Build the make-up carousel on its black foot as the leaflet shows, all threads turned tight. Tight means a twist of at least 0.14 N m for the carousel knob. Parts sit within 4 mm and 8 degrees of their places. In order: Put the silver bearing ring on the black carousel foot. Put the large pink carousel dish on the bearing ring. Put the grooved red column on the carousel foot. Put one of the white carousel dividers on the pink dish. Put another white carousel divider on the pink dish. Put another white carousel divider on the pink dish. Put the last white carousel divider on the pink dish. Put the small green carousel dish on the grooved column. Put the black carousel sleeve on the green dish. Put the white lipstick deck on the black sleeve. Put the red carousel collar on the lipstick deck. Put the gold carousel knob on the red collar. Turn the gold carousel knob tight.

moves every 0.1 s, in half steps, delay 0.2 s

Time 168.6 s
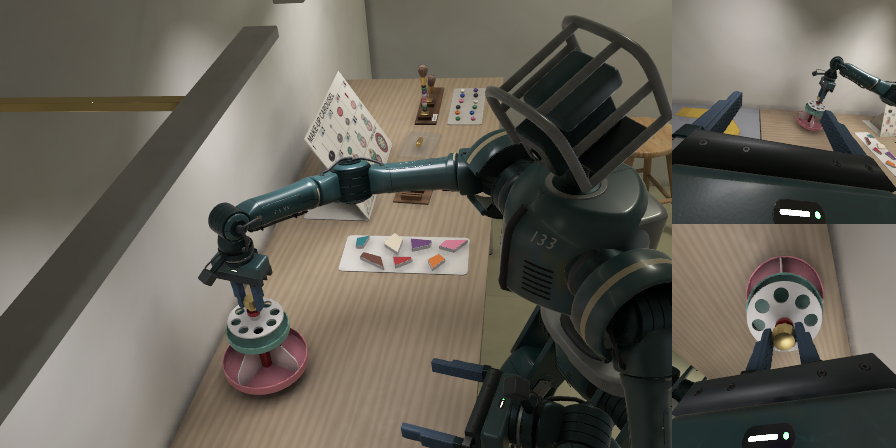C536 R424745523500600500420500560031e482705568 L504695413410506543543500590110e588758396

R499500501501620501500
R499500501501618501500
R499500501503620500500
R499500501503622500500
R499500501503622500500e501514493
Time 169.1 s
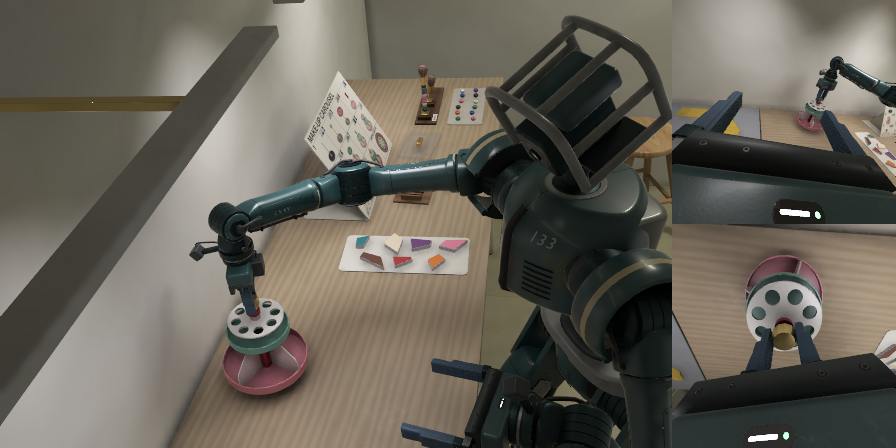C536 R424745523500600500516500599031e482707568 L504695413410506543543500590110e588758396

R499500501503622500500
R500502503503620500500
R501502501501620499500
R501502501501620499500
R501502501501622499500
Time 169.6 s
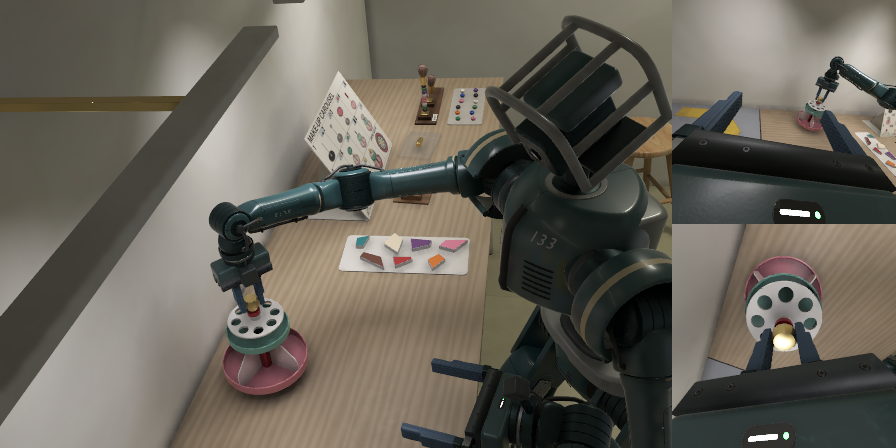C536 R424745523500600500595500531031e482710567 L504695413410506543543500590110e588758396

R501502501501612499500
R500500500501572499500
hold
R500500500501504499500
hold
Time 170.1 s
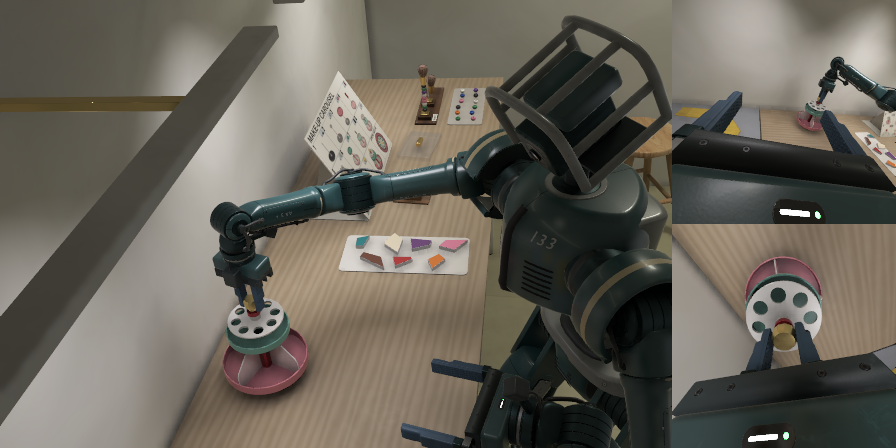C536 R424745523499600500585500447031e482711566 L504695413410506543543500590110e588758396

R500500500500500500511
hold
hold
hold
R500500500501492499500
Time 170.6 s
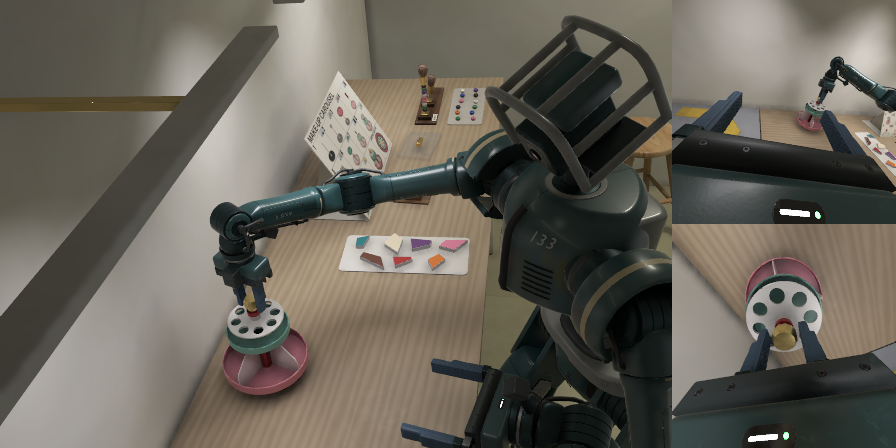C536 R424745523499600500585500447042e482711566 L503695413410506543543500590110e588758396

R500500500499450499500
R500500500499406499500
R499500501499384501500
R497500500499378501500
R497500500499374501500
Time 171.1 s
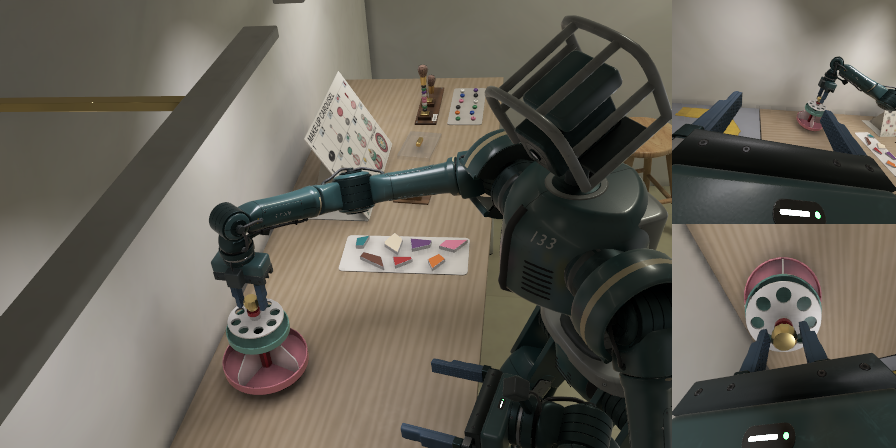C536 R424745523500600500599500489042e482710567 L503695413410506543543500590110e588758396

R499500499497374500500
R499500499499376499500
R499500499500378500500
R500500497499378501500
R501500499497378500500
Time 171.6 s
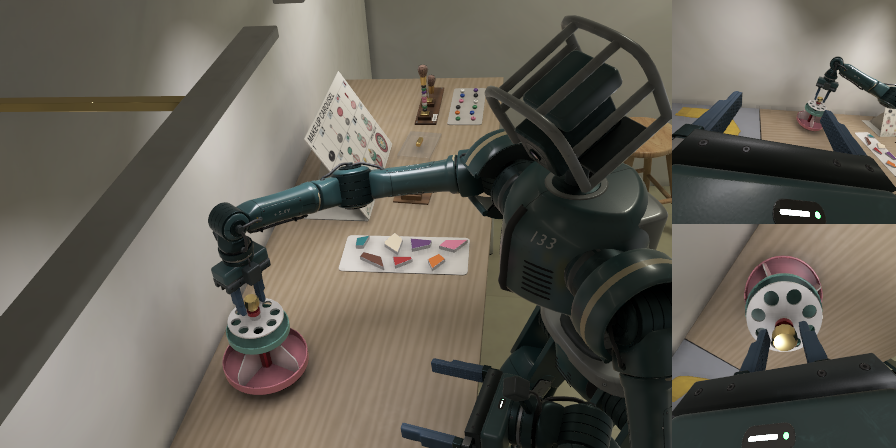C536 R424746523501600500553500585042e482707567 L503695413410506543543500590110e588758396

R500500500497378500500
R500500500499376501500
R500500500499378501500
R501498499499378501500
R501500499499378499500
